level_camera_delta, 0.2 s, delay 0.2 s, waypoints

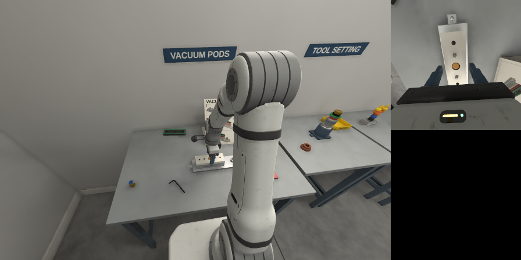R 82 613 465, 0 100 0, -14 0 99, 66. Base. Camera 691, 0 67 74, 100 0 0

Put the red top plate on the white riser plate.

R580470480500500500510 B500500500
